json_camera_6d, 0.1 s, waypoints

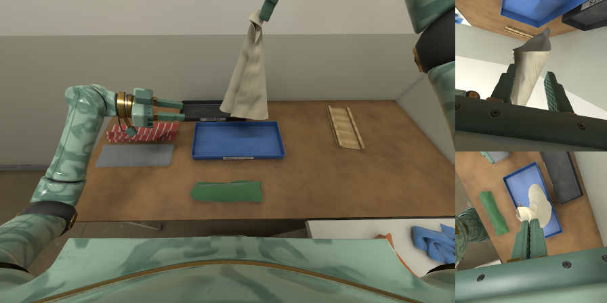R 77 -278 300, -32 46 83, 17 -83 52, 2. L -147 -123 465, 90 -1 44, -26 -82 51, 42. Base. Head 0 58. Camera 545, 0 -53 -85
{"right": {"position": [0.077, -0.278, 0.300], "rotation": [-0.931, -0.312, -0.191, 0.172, -0.834, 0.525], "gripper": 0.002}, "left": {"position": [-0.147, -0.123, 0.465], "rotation": [-0.355, 0.574, 0.738, -0.259, -0.819, 0.512], "gripper": 0.042}, "base": [0.000, 0.000, 0.000], "head": [0.002, 1.012]}

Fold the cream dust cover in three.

{"right": {"position": [0.077, -0.278, 0.300], "rotation": [-0.928, -0.324, -0.186, 0.182, -0.826, 0.533], "gripper": 0.001}, "left": {"position": [-0.112, -0.116, 0.460], "rotation": [-0.369, 0.576, 0.729, -0.266, -0.817, 0.511], "gripper": 0.038}, "base": [0.000, 0.000, 0.000], "head": [0.003, 1.012]}
